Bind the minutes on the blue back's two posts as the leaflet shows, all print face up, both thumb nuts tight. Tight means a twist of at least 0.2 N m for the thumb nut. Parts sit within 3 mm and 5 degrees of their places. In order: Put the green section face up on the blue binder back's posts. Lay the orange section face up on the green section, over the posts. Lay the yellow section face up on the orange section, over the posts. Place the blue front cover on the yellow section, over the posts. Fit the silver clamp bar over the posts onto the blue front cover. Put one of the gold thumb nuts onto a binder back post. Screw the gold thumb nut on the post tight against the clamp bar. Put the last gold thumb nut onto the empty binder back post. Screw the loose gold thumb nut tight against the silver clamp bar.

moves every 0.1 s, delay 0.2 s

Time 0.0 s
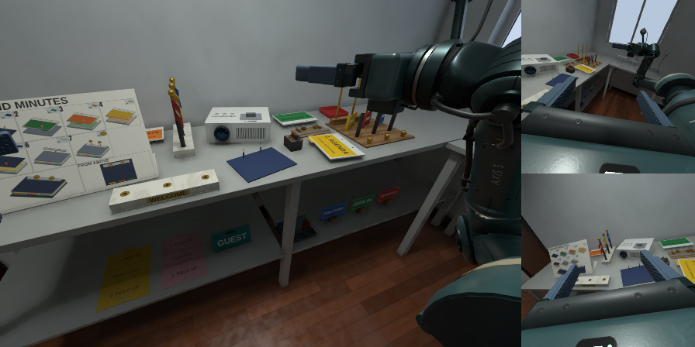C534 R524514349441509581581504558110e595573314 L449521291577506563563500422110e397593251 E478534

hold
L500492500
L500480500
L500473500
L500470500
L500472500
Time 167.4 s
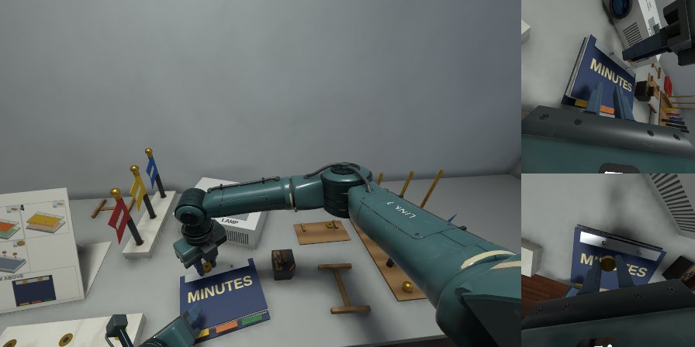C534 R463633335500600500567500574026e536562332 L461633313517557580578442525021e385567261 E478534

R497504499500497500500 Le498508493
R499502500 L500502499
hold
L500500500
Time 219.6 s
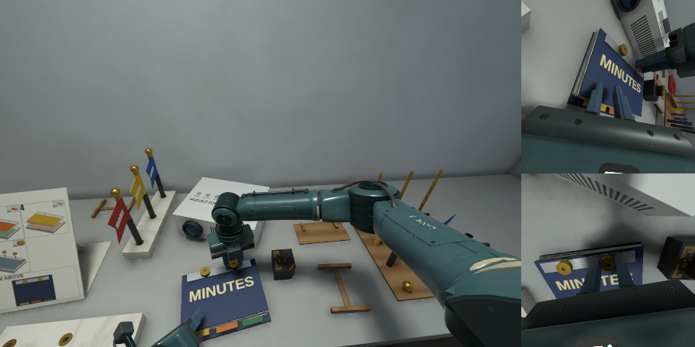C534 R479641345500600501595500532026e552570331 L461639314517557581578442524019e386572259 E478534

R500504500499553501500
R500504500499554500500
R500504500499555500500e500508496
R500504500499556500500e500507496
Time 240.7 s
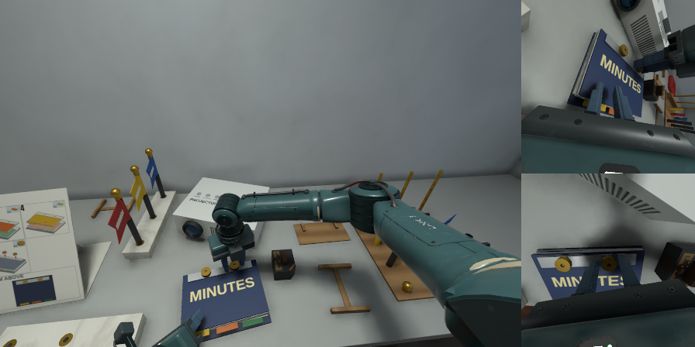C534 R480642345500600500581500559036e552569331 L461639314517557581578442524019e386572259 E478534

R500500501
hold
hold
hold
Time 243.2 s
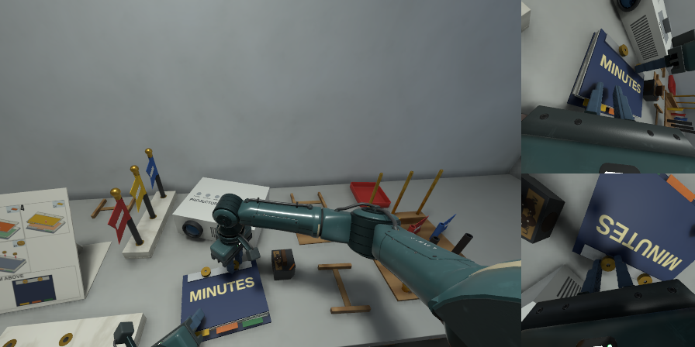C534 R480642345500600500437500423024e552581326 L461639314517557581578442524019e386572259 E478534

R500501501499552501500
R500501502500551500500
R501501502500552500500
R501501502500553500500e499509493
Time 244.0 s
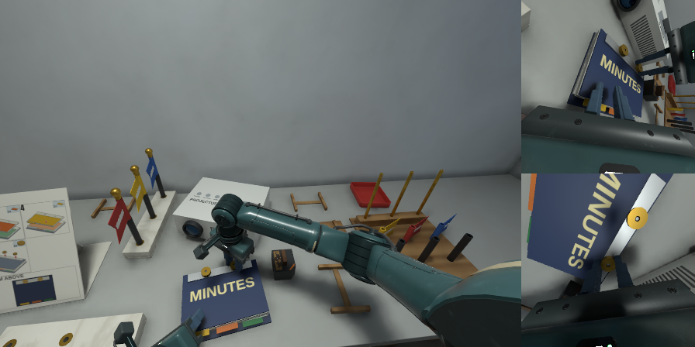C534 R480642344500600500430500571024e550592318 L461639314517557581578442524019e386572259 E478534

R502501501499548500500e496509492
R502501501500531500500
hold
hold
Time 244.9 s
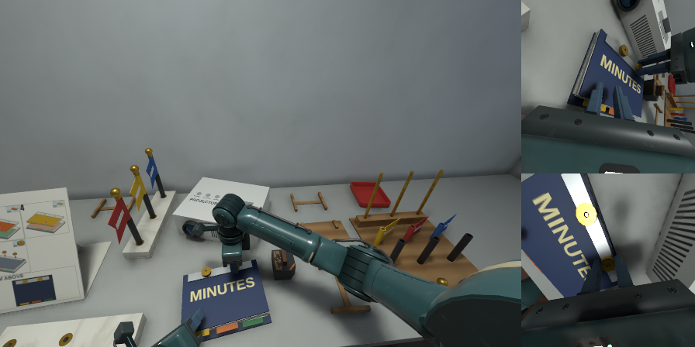C534 R480642345500600500489500599029e548596314 L461639314517557581578442524019e386572259 E478534

R499500500500487500500
R499500500500467500500
R499500500500454500500
R499500500500448500500
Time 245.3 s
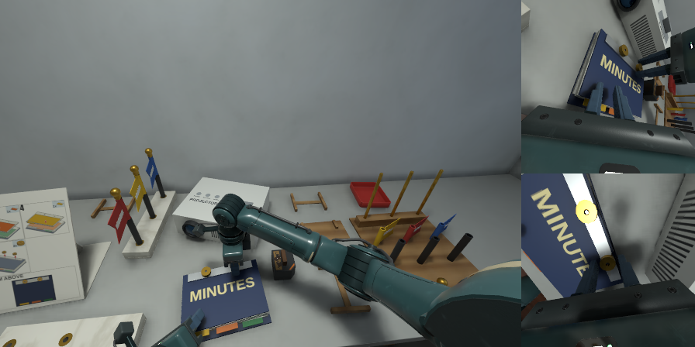C534 R480642345500600500474500597036e549595315 L461639314517557581578442524019e386572259 E478534

R500500501500448500500e506486511
R500500501500448500500
R500500500500448500500
R500500500500448500500
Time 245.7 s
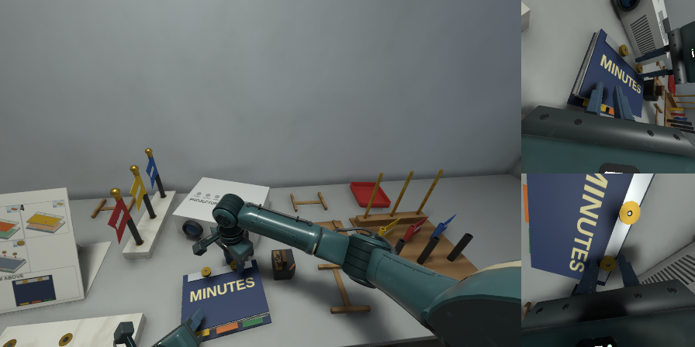C534 R480642345500600500414500552036e551590320 L461639314517557581578442524019e386572259 E478534

R499500500501448500500
R499500500501448500500
R500500500500449500500e502487509
R500500501500448499500
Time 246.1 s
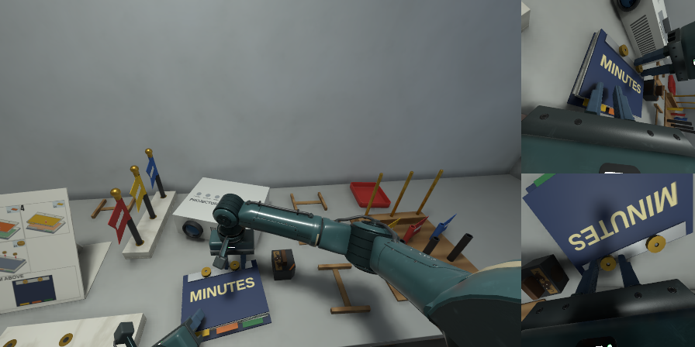C534 R480642345500600500403500475036e552586323 L461639314517557581578442524019e386572259 E478534

R499500501500448500500
R499500500500449500500
R500500500501449500500
R500500501501448500500
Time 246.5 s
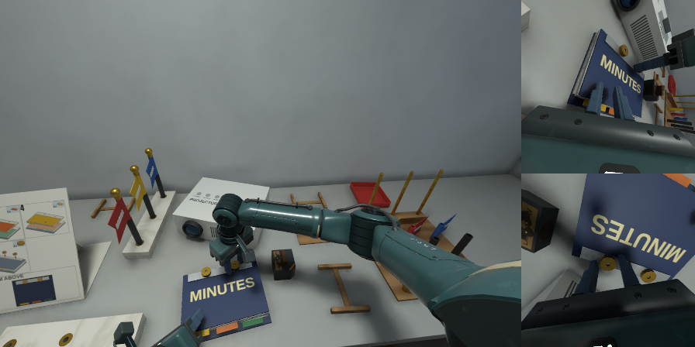C534 R480642345500600500441500419036e553582325 L461639314517557581578442524019e386572259 E478534

R500500500500449499500
R500500500500449499500e499489506
R499500500500449500500
R500500501501448500500
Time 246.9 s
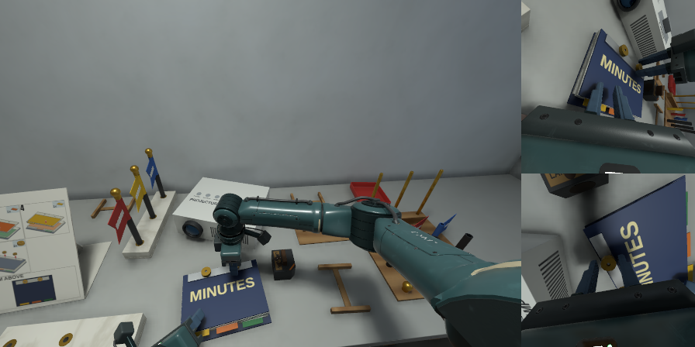C534 R480642345500600500524500403036e553577328 L461639314517557581578442524019e386572259 E478534

R499500500501448500500
R499500500500449500500
R500500500500448500500
R500500500501449500500e499490504
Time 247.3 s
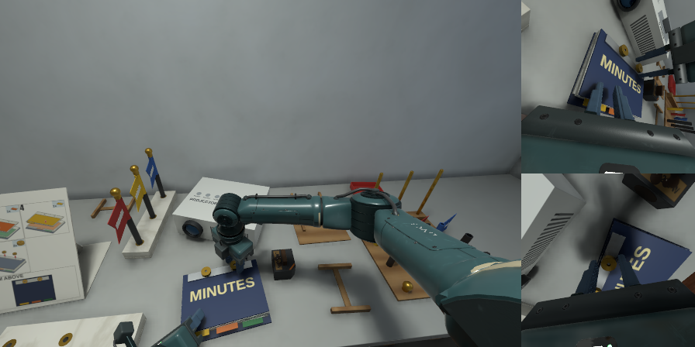C534 R480642345500600500586500449036e552573330 L461639314517557581578442524019e386572259 E478534

R500501500501448500500
R499500501500448500500
R500500500500448499500
R499500500501448500500
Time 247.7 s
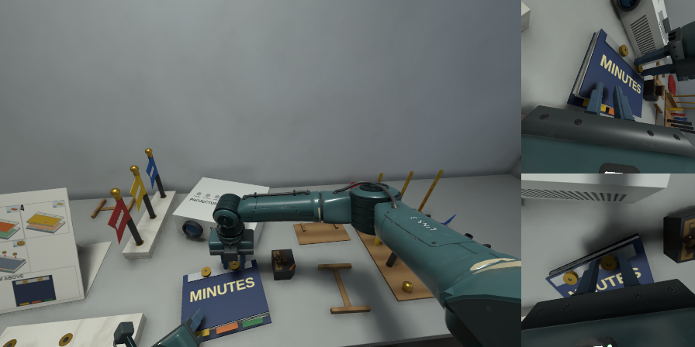C534 R480642345500600500597500524036e552570331 L461639314517557581578442524019e386572259 E478534

R500501500501459500500
R500500501500480500500
R500500500
hold
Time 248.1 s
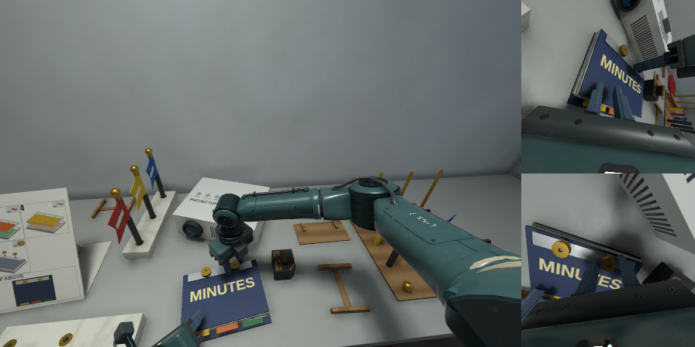C534 R480642345500600500562500578036e552568332 L461639314517557581578442524019e386572259 E478534

hold
hold
R500501500500500500464
R501501500500504500500
R501501500500522500500e500500500
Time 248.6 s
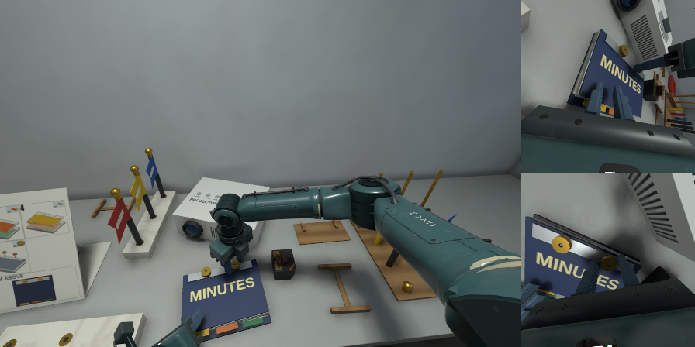C534 R480642345500600500561500579035e552568332 L461639314517557581578442524019e386572259 E478534

R500501500499541500500
R500501500499549500500
R500501500499551500500
R500501500499551500500
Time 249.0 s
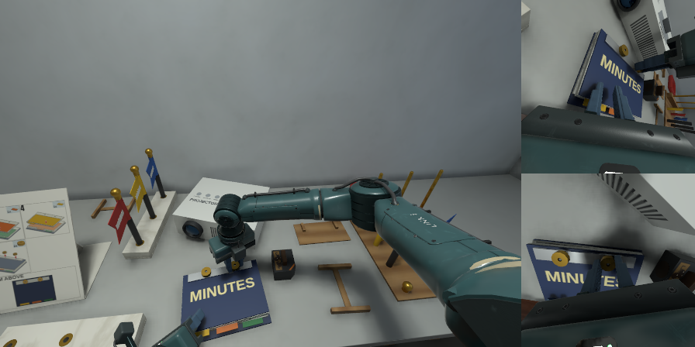C534 R480642345500600500592500538024e552570331 L461639314517557581578442524019e386572259 E478534

R500501500499551500500
R500501500499552500500e501506498
R500501500499552501500
R500501500499552501500
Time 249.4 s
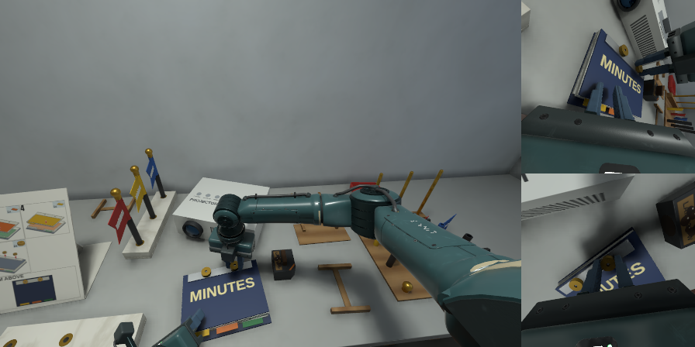C534 R480642345500600500593500463024e553573330 L461639314517557581578442524019e386572259 E478534

R500501500499552500500
R500501500499552500500
R500501500499552500500
R500501500499551500500e500505497
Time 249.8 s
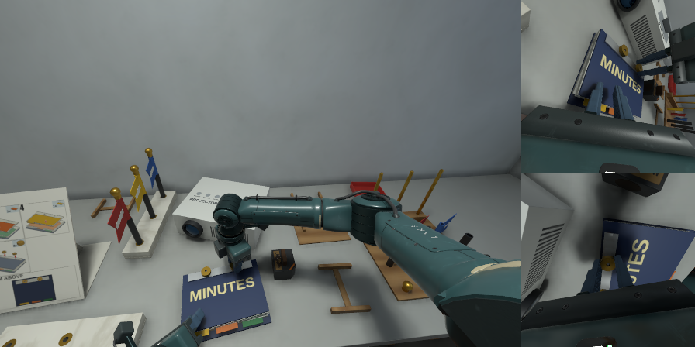C534 R480642345500600500539500408024e553577328 L461639314517557581578442524019e386572259 E478534

R500501500499551500500
R500501500499551501500
R501501500499552501500
R501501500499552500500
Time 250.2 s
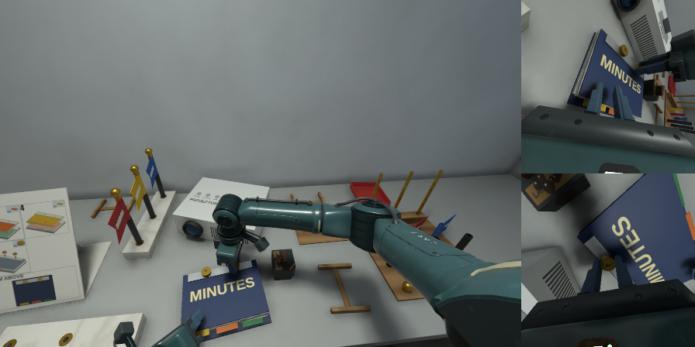C534 R480642345500600501464501407024e553580326 L461639314517557581578442524019e386572259 E478534

R501501500499551500500
R501501500499552501500
R501501500499551501500
R501501500499551500500e499508494
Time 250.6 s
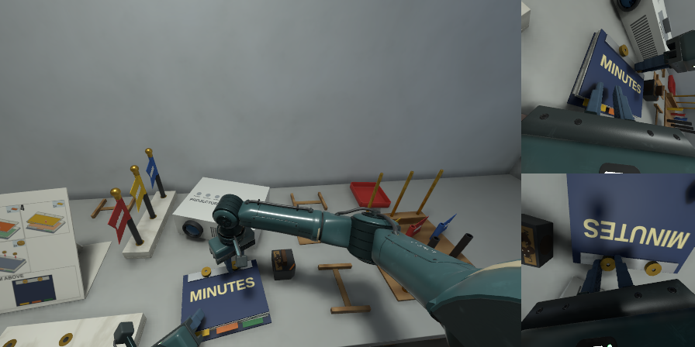C534 R480642344500600501409500460024e553585323 L461639314517557581578442524019e386572259 E478534

R501501500499552500500
R501501500499552501500
R501501500499551501500
R501501501499552500500
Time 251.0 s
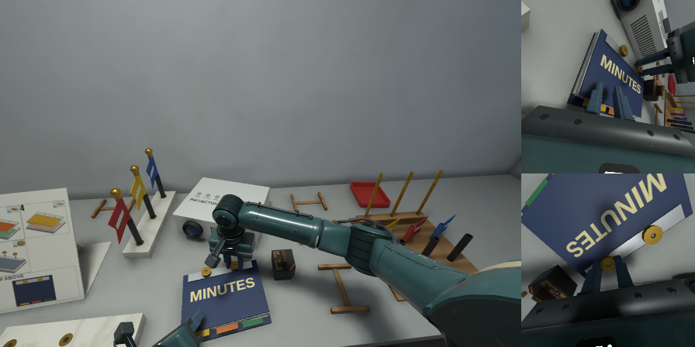C534 R480642344500600500406500535024e551589320 L461639314517557581578442524019e386572259 E478534

R501501501499548500500e497509493
R501501501500530500500
R501501501500511500500
hold
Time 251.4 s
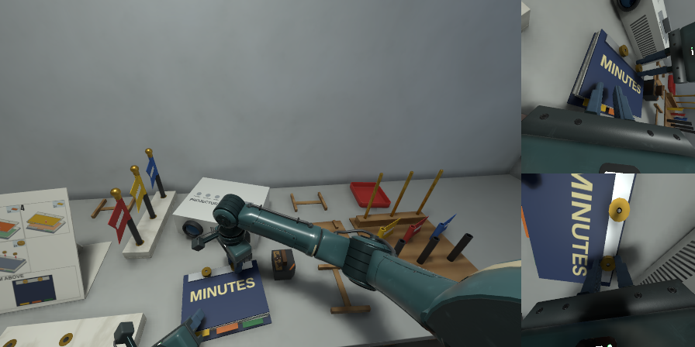C534 R480642344500600500444500583024e550593317 L461639314517556581578442524019e386572259 E478534

hold
R501501501500500500512
hold
hold
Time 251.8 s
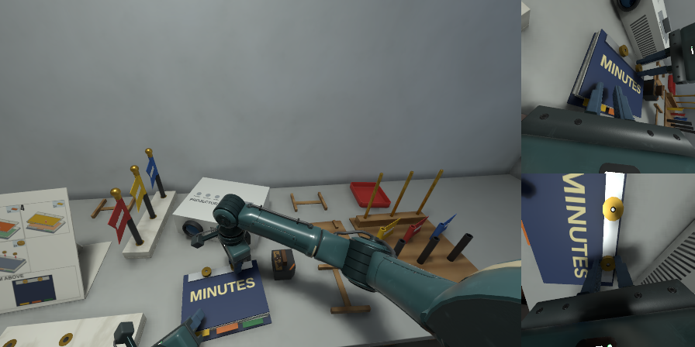C534 R480642344500600500447500585025e550593317 L461639314517557581578442524019e386572259 E478534

R499500500500499500500
R499500500500496500500
R499499500500478500500
R499499500500458500500
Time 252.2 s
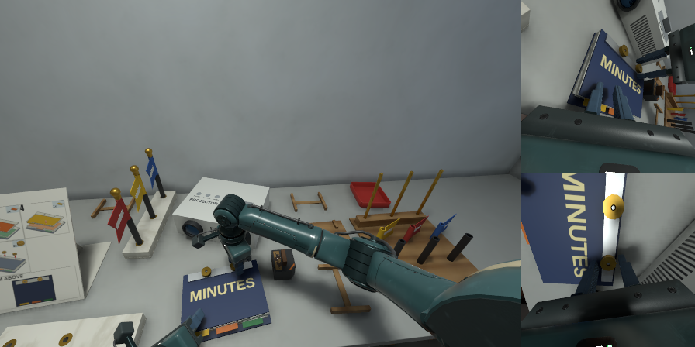C534 R480642344500600500446500584036e550593317 L461639314517557581578442524019e386572259 E478534

R499500500501450500500
R500501501501449500500
R500500500500448499500e503487510
R499500500500449499500
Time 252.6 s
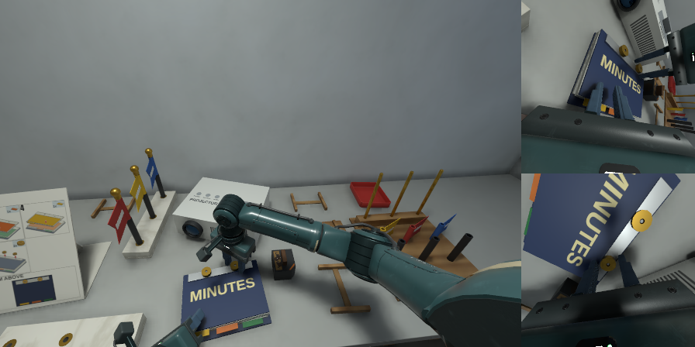C534 R480642344500600500404500529036e552589320 L461639314517557581578442524019e386572259 E478534

R500500501500448500500
R500500501500448500500
R500500500500448500500
R499500500500448500500e501488507
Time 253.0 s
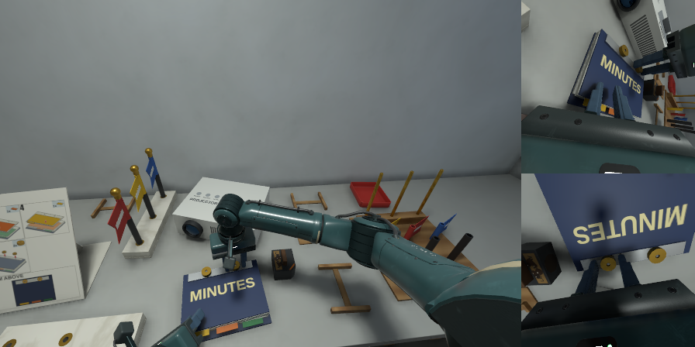C534 R480642345500600500412500453036e553584324 L461639314517557581578442524019e386572259 E478534

R500500500500448500500
R500500501501448500500
R500500500501449500500
R499500500500448500500
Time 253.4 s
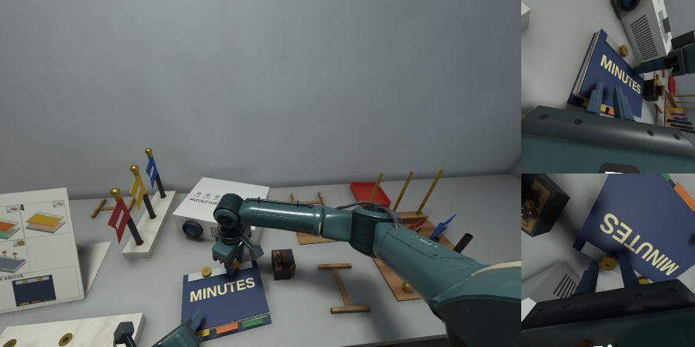C534 R480642345500600500471500404036e553580326 L461639314517557581578442524019e386572259 E478534

R499500500501449499500
R499500500501448499500e499489505
R500500500500448500500
R500501501500449500500
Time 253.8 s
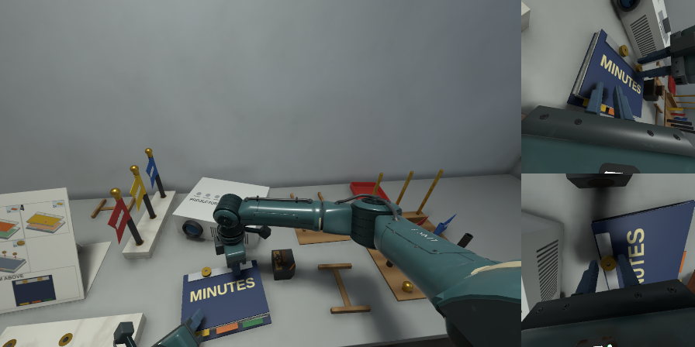C534 R480642344500600500548500412036e553576328 L461639314517557581578442524019e386572259 E478534

R500501500501449500500
R499500500500448500500
R500500500500449500500e499491504
R500500501501448500500
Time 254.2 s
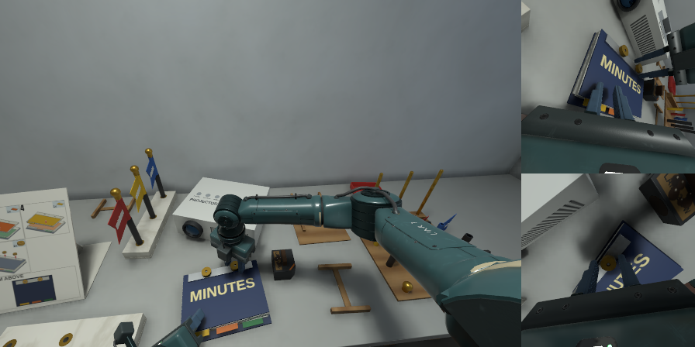C534 R480642344500600500592500461036e553573330 L461639314517557581578442524019e386572259 E478534

R500500500501448500500
R500500500501452499500
R500500500500470500500
hold
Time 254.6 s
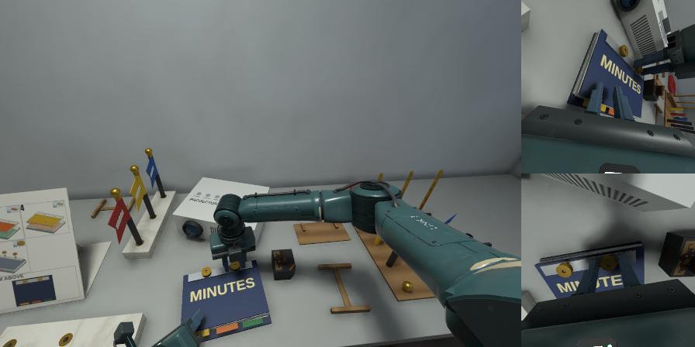C534 R480642344500600500589500545036e552569331 L461639314517557581578442524019e386572259 E478534

R500500501500498500500
hold
hold
R499501500500501500464
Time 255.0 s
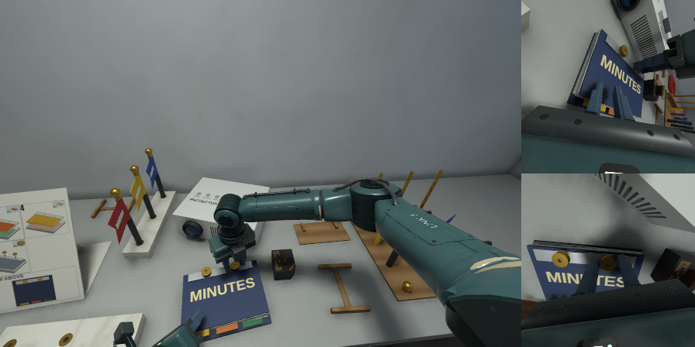C534 R480642344500600500584500554036e552569331 L461639314517557581578442524019e386572259 E478534

hold
hold
hold
R499500500500503500500
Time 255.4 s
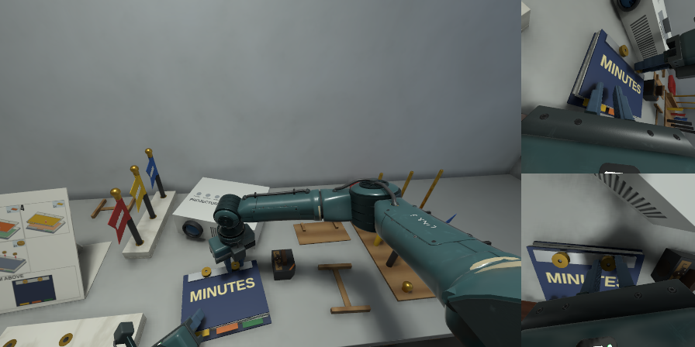C534 R480642345500600500585500553024e552569331 L461639314517557581578442524019e386572259 E478534

R500500500500521500500
R500500500499540500500e501503499
R500500500499549500500
R499500500499552501500
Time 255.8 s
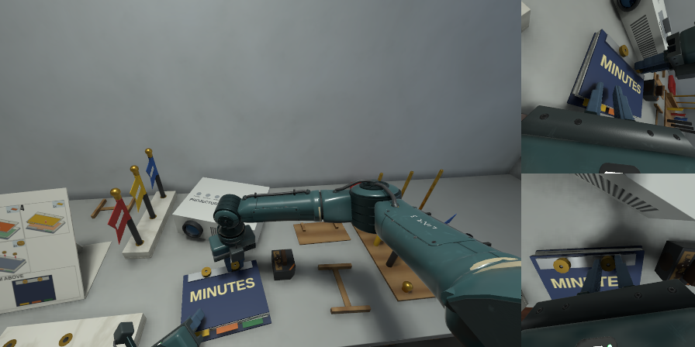C534 R480642345500600500597500525024e552570331 L461639314517557581578442524019e386572259 E478534

R499500500499552501500
R499500500499552501500
R499500500499552501500
R499500500500551501500e501506497
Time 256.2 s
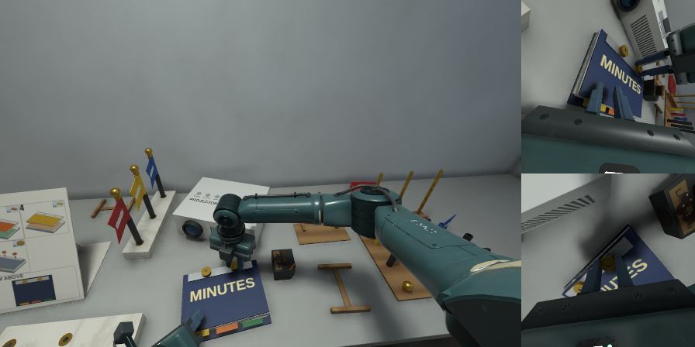C534 R480642344500600500591500459024e553572330 L461639314517557581578442524019e386572259 E478534

R499500500500551500500
R499500500499548500500
R499500500499531501500
hold
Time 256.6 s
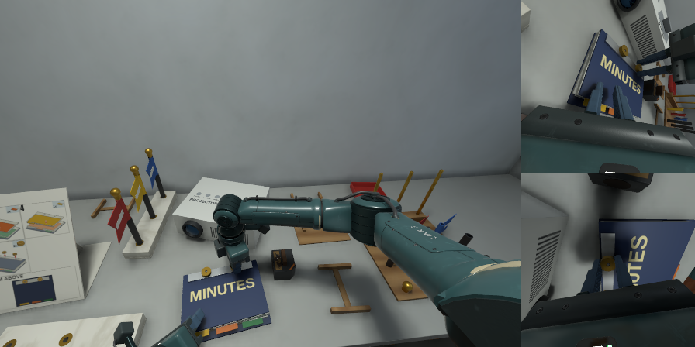C534 R480642344501600500531500405024e553577328 L461639314517557581578442524019e386572259 E478534

hold
R499500500500501500500
hold
R499500500500504500500
R500500500500522500500
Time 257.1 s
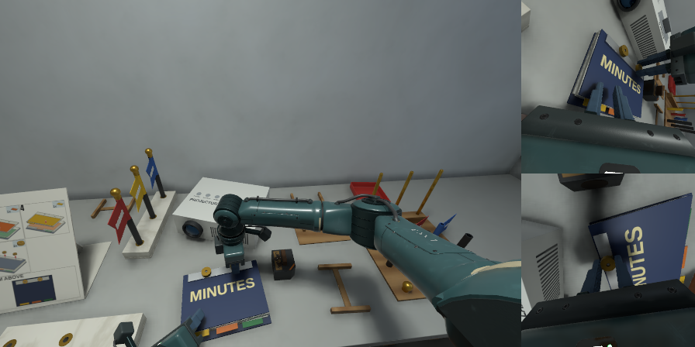C534 R480642344500600500521500402024e553577328 L461639314517557581578442524019e386572259 E478534

R500501500500541500500
R500501501500550500500e501507496
R500501501499552501500
R500501501499552501500
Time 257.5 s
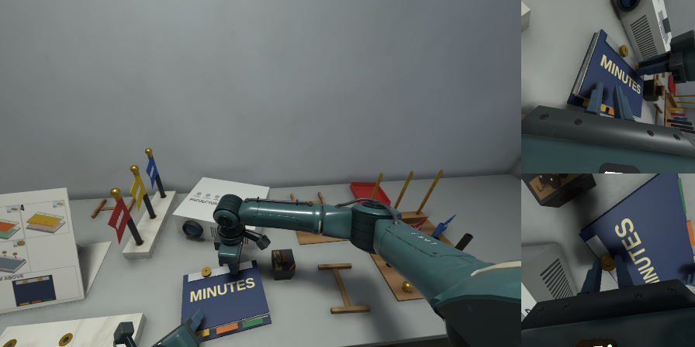C534 R480642344500600500482500402024e553579327 L461639314517557581578442524019e386572259 E478534

R500501501500552500500
R500501501500552500500
R500501501499552500500e499508495
R501501500499551500500
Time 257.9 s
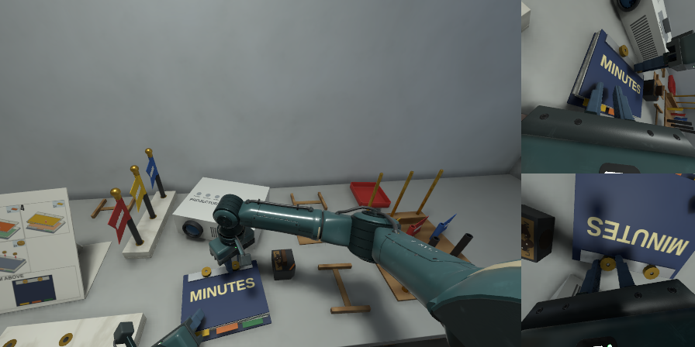C534 R480642344500600500418500443027e553583325 L461639314517557581578442524019e386572259 E478534

R501501500500547500500
R500501500500530500500
R500500501500511500500
hold
